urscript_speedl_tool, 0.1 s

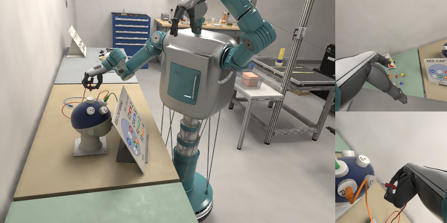R -356 518 1227, -25 96 -14, -83 -29 -48, 1, tips 18 35 106, 18 56 109, 7 45 63. L 71 146 949, 0 100 0, 66 0 75, 96, tips 15 12 123, 21 -106 124, 4 -106 125. Base. Camera 793, 4 45 89, 100 -8 0

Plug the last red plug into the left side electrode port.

speedl(in_tool([0.019, 0.003, 0.014, 0.00, 0.00, 0.00]), a=5) # right
rq_move(255) # right
set_thumb([0.000, 0.000, 0.000]) # right
set_index([0.000, 0.000, 0.000]) # right
set_middle([0.000, 0.000, 0.000]) # right
speedl(in_tool([0.000, 0.000, 0.000, 0.00, 0.00, 0.00]), a=5) # left
rq_move(0) # left
set_thumb([0.000, 0.000, 0.000]) # left
set_index([0.000, 0.000, 0.000]) # left
set_middle([0.000, 0.000, 0.000]) # left
set_base([0.000, 0.000, 0.00])
